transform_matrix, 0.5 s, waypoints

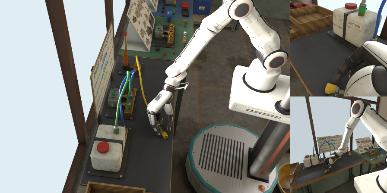R 468 379 33, -37 39 -84, 73 68 -1, 11, tips 21 44 176, 26 91 178, 6 62 106, -14 57 94, -31 55 85. Camera 352 1202 1115, 18 -67 -72, -95 -30 4
matrix: -0.575 0.730 -0.369 0.468 0.619 0.683 0.387 0.379 0.535 -0.006 -0.845 0.033; gripper: 0.011; thumb: 0.021 0.044 0.176; index: 0.026 0.091 0.178; middle: 0.006 0.062 0.106; ring: -0.014 0.057 0.094; little: -0.031 0.055 0.085

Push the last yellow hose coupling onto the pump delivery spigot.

matrix: -0.574 0.733 -0.365 0.467 0.620 0.680 0.391 0.381 0.535 -0.002 -0.845 0.022; gripper: 0.015; thumb: 0.021 0.041 0.177; index: 0.028 0.092 0.178; middle: 0.004 0.062 0.106; ring: -0.015 0.057 0.094; little: -0.030 0.055 0.085
